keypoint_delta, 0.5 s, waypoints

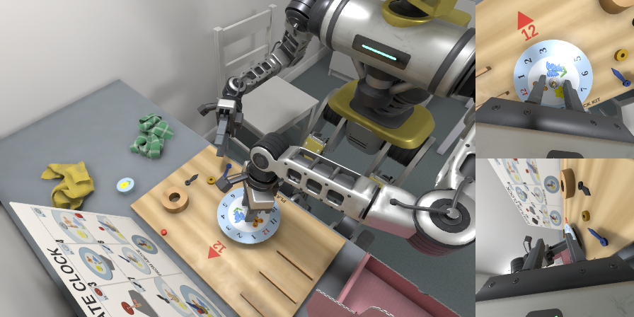R -51 576 520, -18 16 -97, 3 99 16, 41. L 21 626 361, -18 98 -3, -15 0 99, 35. Base. Camera 1387, -1 77 64, 100 1 0

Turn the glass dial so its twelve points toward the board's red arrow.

R501500500498500500498500500 L480504495543503509543504509 B499500500
